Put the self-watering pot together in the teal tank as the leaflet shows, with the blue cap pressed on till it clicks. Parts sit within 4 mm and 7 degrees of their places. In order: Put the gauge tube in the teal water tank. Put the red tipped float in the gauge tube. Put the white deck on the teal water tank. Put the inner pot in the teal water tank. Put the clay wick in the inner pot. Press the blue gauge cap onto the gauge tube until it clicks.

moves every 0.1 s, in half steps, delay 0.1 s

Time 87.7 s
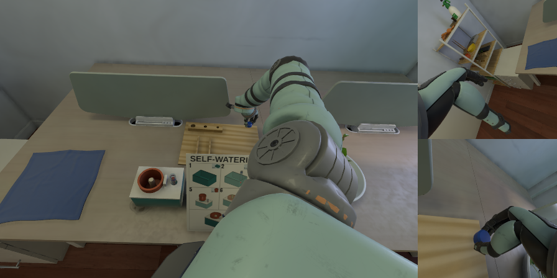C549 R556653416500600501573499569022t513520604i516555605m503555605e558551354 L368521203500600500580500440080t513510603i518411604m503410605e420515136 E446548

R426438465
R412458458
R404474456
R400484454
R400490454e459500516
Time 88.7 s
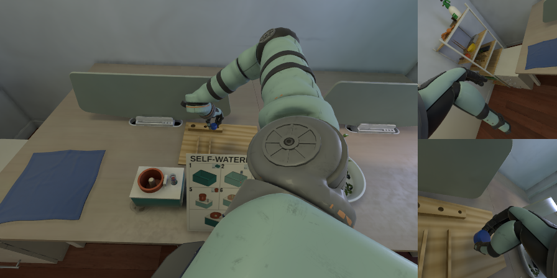C549 R508640392500600500573500569022t513520604i516555605m503555605e540545357 L368521203500600500580500441080t513510603i518411604m503410605e421515136 E446548

R408498446
R411498442
R413496438
R421498429
R428498421
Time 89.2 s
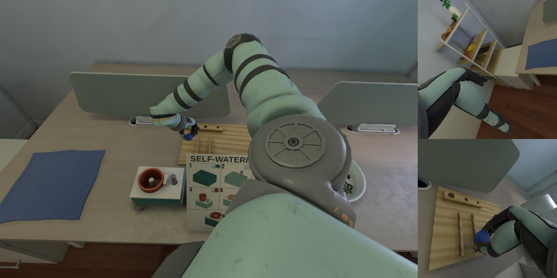C549 R484640375500600500573500569022t513520604i516555605m503555605e521549357 L368521203500600500580500441080t513510603i518411604m503410605e421515136 E446548

R446498412
R470496403
R491498398
R504502402
R508508418t502528489m501491496
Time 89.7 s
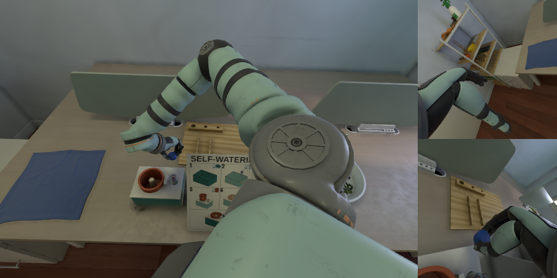C549 R475640349500600501573500569022t513520604i516555605m503555605e510551354 L368521203500600500580500440080t513510603i518411604m503410605e421515136 E446548

R509514440
R506514466
R503506486
hold
hold
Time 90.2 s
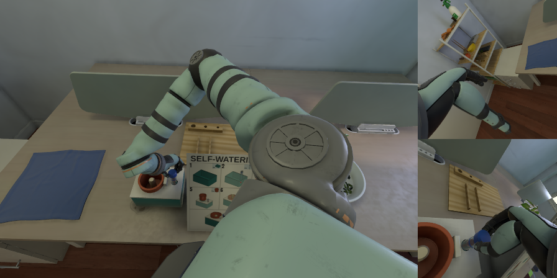C549 R476643337500600500573500569022t513521604i516555605m503555605e506555352 L368521203500600500580500440080t513510603i518411604m503410605e421515136 E446548

hold
hold
hold
R504498502
hold
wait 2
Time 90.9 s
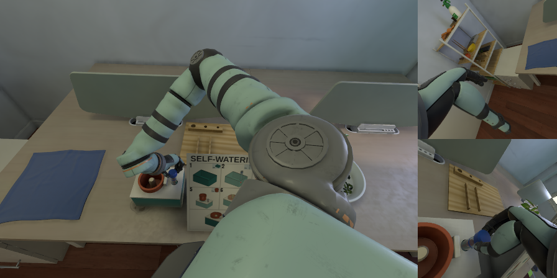C549 R476643337500600500573500569022t513521604i516555605m503555605e507554353 L368521203500600500580500440080t513510603i518411604m503410605e421515136 E446548

R502502498t501528489i501480492
R500506498
R500506498
R502506498
R502506500t505528490i499482493m500489496
R502504500
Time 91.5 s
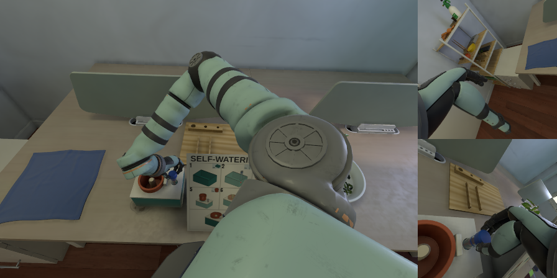C549 R476645337500600500573500569021t509521604i519554605m503556605e506556352 L368521203500600500580500440080t513510603i518411604m503410605e421515136 E446548

hold
hold
R502502502t507528489i497484494
hold
R504502500
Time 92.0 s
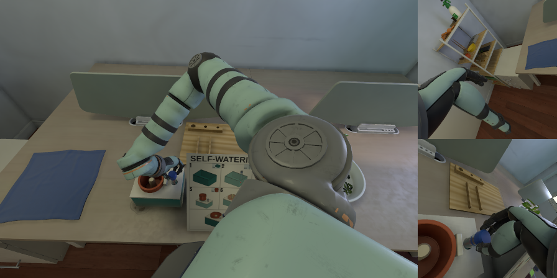C549 R476645337500600500573500569021t510521604i520554605m503555605e506556352 L368521203500600500580500440080t513510603i518411604m503410605e421515136 E446548

R504500500
R502492500t506528489i497482493
R502484500
R504486500
hold
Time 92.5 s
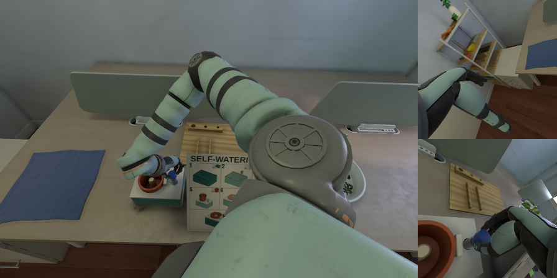C549 R476644337500600500573500569021t513520604i517555605m503555605e506555352 L368521203500600500580500440080t513510603i518411604m503410605e421515136 E446548

hold
hold
R502500500504500502500
R502500498506500504500
R502500498506500502500
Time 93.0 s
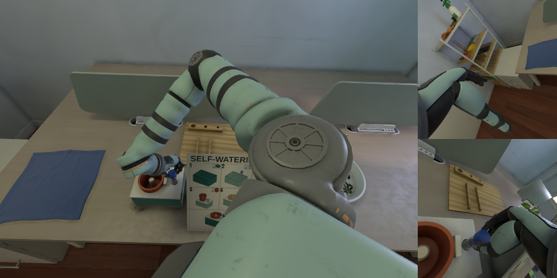C549 R476644337499600502573499569021t514520604i517555605m503554605e506555352 L368521203500600500580500440080t513510603i518411604m503410605e421515136 E446548

R502500500
R502502500
R502504500
R502506500
R502506500
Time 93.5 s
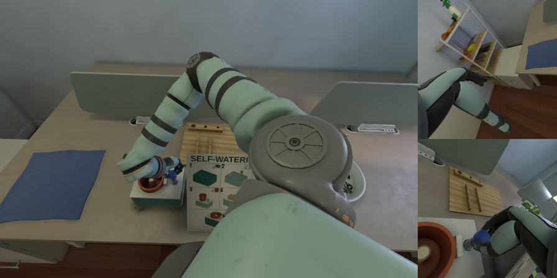C549 R476645337499600504573498568021t514520604i517555605m503554605e505556352 L368521203500600500580500440080t513510603i518411604m503410605e421515136 E446548

hold
hold
hold
R502488500
R502480500t502529489i500481493m501491496
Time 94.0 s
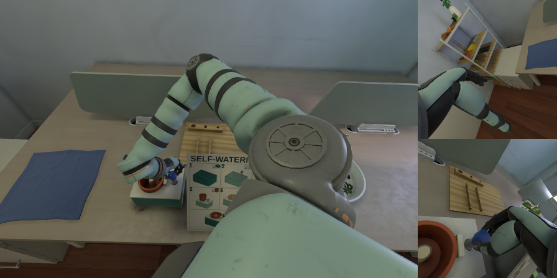C549 R476645337498600504573498568021t514520604i517555605m503554605e505556352 L368521203500600500580500440080t513510603i518411604m503410605e421515136 E446548

hold
R504494500
hold
hold
R502500500
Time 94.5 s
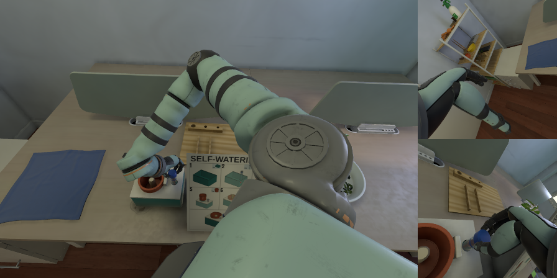C549 R476643337498600504573498569021t512521604i519555605m503555605e505555352 L368521203500600500580500440080t513510603i518411604m503410605e421515136 E446548

R502502500
R502504500
R502506498
R502506498
R502504500
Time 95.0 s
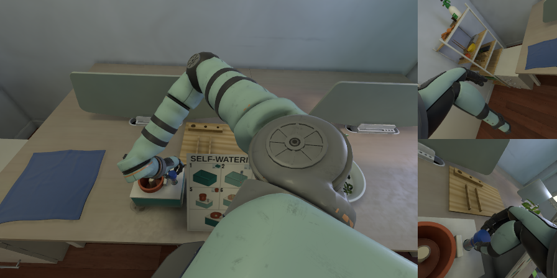C549 R476645337499600504573498568021t512521604i519555605m503555605e505556352 L368521203500600500580500440080t513510603i518411604m503410605e421515136 E446548

R502502500
hold
hold
R502502500
R502506500
R502506500
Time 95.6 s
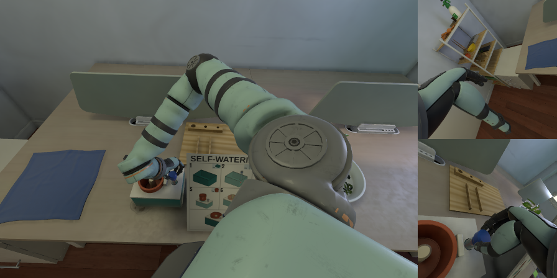C549 R476646337499600504573498569021t512521604i519555605m503555605e505557351 L368521203500600500580500440080t513510603i518411604m503410605e421515136 E446548

R504506500
R504508502
R502508502
hold
hold
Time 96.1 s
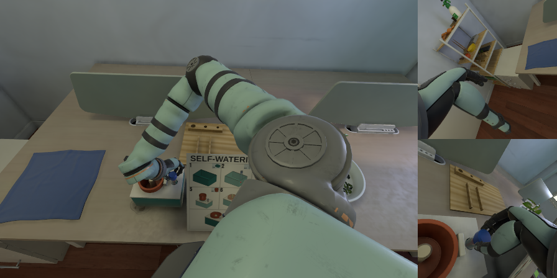C549 R476647337498600504573498568021t512521604i519555605m503555605e504558352 L368521204500600500580500440080t513510603i518411604m503410605e421515136 E446548

R504504500t503522493i498485495m501493497
R504500500t501508499i499495499m500497500
Rt500499500i500501500m500501500
Rt500499500i501501500
Rt500499500i501502500m500502500
Rt500498500i500502500m500502500
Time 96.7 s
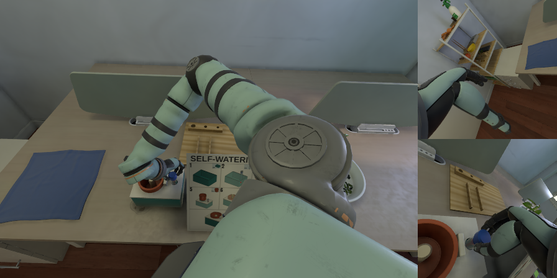C549 R476647337498600504573498569026t512518604i519557605m503556605e505558351 L368521203500600500580500440080t513510603i518411604m503410605e421515136 E446548

Rt500495500i500506500m500506500
R502496500i499507500m500507500
Rt501497500i499505500
Rt501500500
R502490500t500497500i500504500m501504500
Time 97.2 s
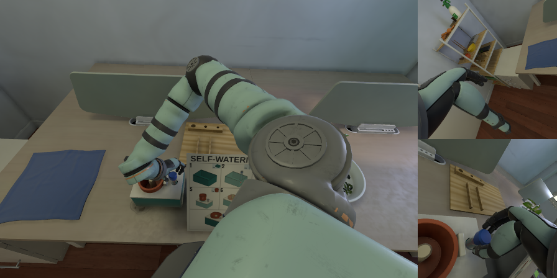C549 R476647337498600504573498569037t513514604i518564606m503564605e505558351 L368521203500600500580500440080t513510603i518411604m503410605e421515136 E446548

R502472500t500492500i500509500m501509500
R498452502
R486436507
R471430513e498456502
R455434520
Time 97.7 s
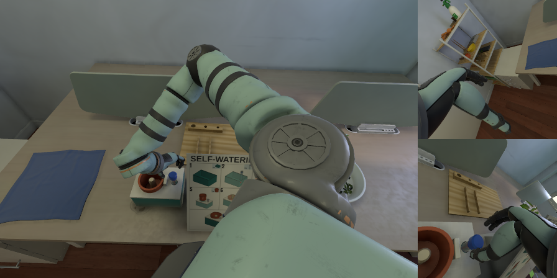C549 R474636338498600504573499569053t513506604i518573606m504573605e505548352 L368521203500600500580500440080t513510603i518411604m503410605e421515136 E446548

R447442524
R451450522
R461460518
R473470513
R484480509
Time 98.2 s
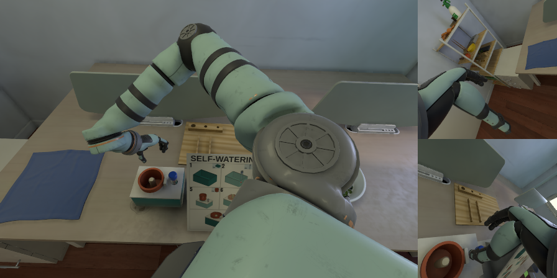C549 R461622343499600504573498568054t513506604i518573606m504573605e501540350 L368521203500600500580500440080t513510603i518411604m503410605e421515136 E446548

R494490504
hold
hold
hold
hold
